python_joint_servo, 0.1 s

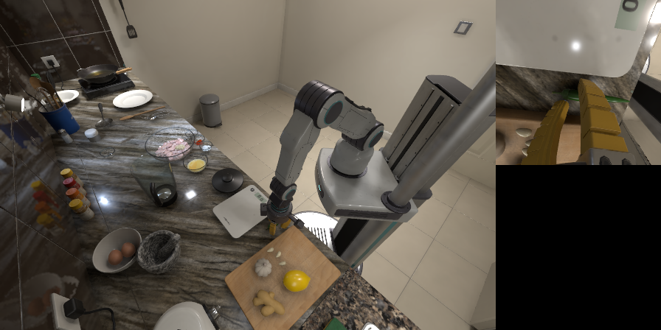R joints -39 50 123 8 63, 332 222 7, 0 0 -100, -41 -91 0, 35. Torso joints 590. Camera 399 635 754, 7 -70 -71, -100 -9 -1
arm.servo_j([-0.680, 0.867, 2.139, 0.134, 1.101])
arm.gripper.move(0.035)
torso.move(0.590)

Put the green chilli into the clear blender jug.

arm.gripper.move(0.015)
